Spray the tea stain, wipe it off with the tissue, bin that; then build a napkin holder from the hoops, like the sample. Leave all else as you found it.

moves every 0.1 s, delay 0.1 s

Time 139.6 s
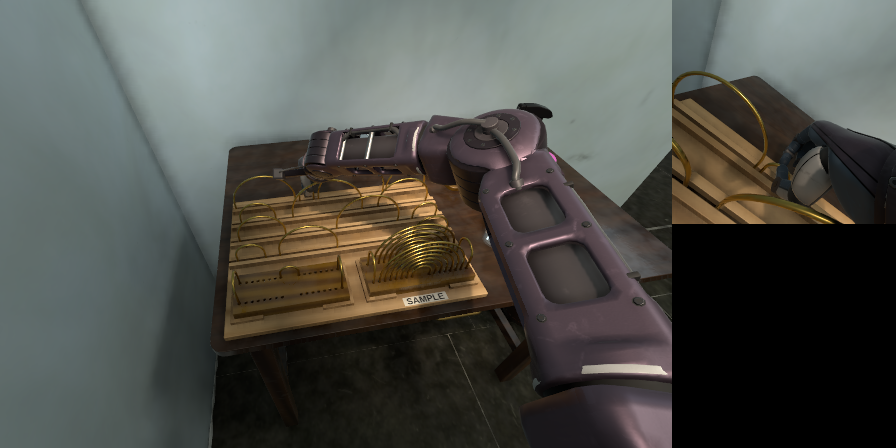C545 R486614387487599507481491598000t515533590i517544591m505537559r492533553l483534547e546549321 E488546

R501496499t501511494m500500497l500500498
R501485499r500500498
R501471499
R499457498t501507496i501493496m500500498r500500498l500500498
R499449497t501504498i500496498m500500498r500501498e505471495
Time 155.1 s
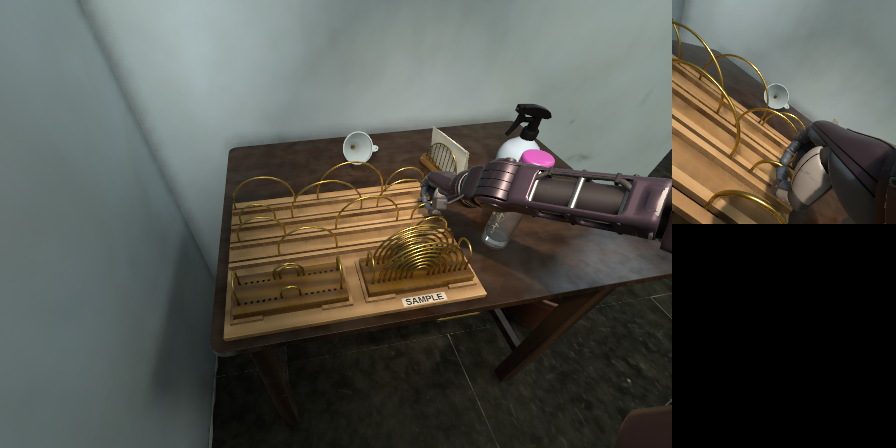C545 R549612374484597518483479596000t514531591i516545592m505537562r492534555l482532550e601552294 E488546

Rt501505496i501495496m500500498r500500499l500501499
Rt502510494i502491493m500500497r500500497l500500498
Rt502511493i502491493l501500498
Rt502511495i502491495m500500497l501500498
R499498500m500500497r500500498l501500498
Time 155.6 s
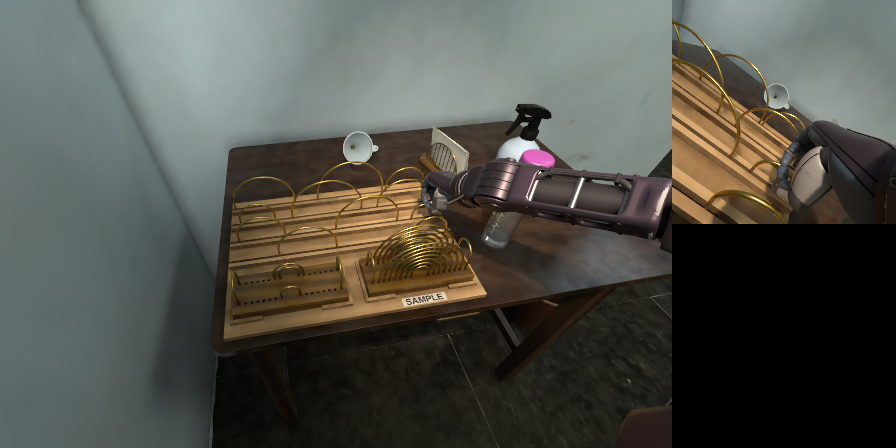C545 R549612374484597518483479596000t515533589i516544590m505537560r492534553l482533548e601552294 E488546

R499495500r500500498l500500498
R499484499m500500497r500500498l500500498
R497472497
R487465489m500500498r500500498l500501498
R474467480m500500498
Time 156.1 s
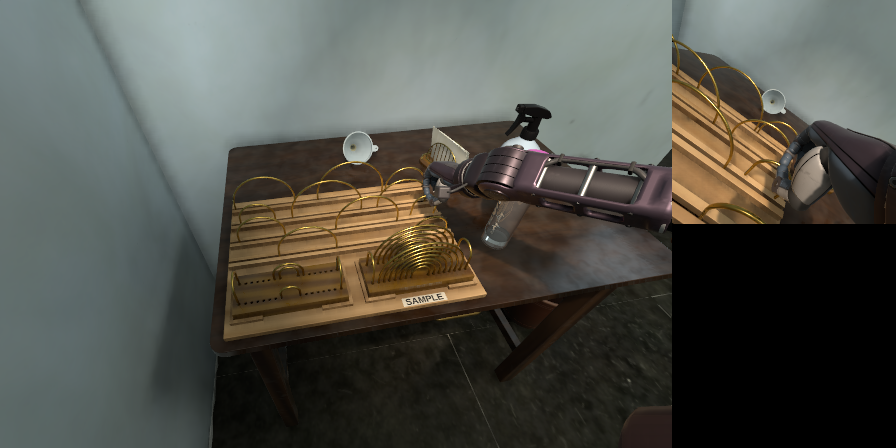C545 R548605373484597518483479596000t515533590i516544591m506537556r492534550l482533545e601550293 E488546

R463476472e499492500
R456484467m500501498r500501498l500501499e494492506
R454490465e489491511
R453490464
R453491464
